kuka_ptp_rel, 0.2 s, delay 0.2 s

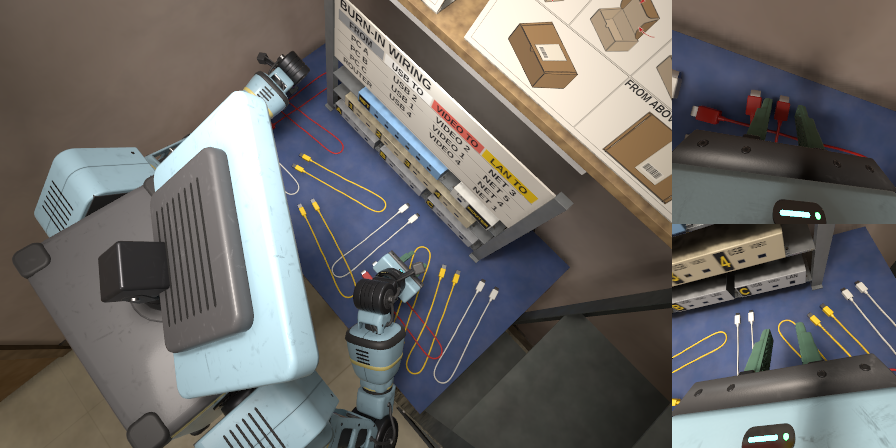R joints 24 33 -34 130 1 -83 45, 454 -203 144, 76 -1 -65, 1 -100 2, 33. L joints 51 18 -4 56 -10 -95 87, 539 488 33, -5 45 -89, 99 10 0, 33. Torso joints 501. Base. Camera 168 -220 1166, 19 21 -96, 76 -65 0

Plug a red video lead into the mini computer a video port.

R: PTP_REL {A1 0.01, A2 -0.04, A3 -0.05, A4 0.05, A5 -0.07, A6 -0.08, A7 0.00}
L: PTP_REL {A1 -0.09, A2 0.02, A3 0.04, A4 -0.08, A5 0.02, A6 0.17, A7 0.01}
